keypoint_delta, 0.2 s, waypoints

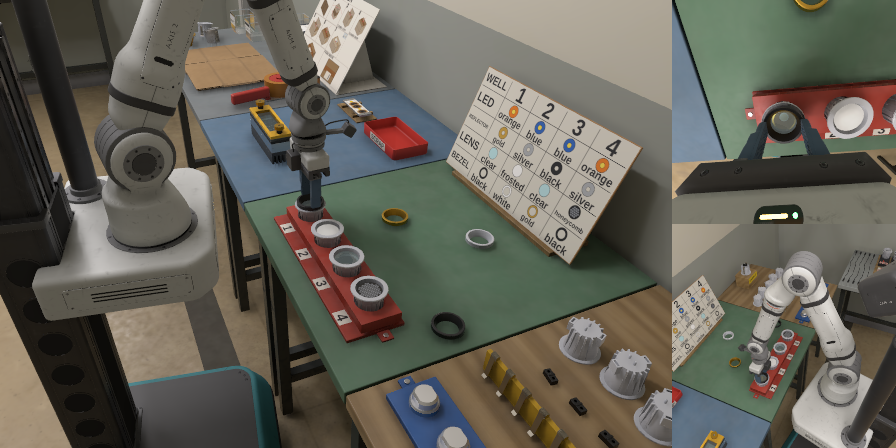R -52 646 1017, 0 100 0, 40 0 -92, 48. Base. Camera 727, 0 58 82, 100 -1 0

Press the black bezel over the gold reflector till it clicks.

R504496499490500521508500481 B500500500
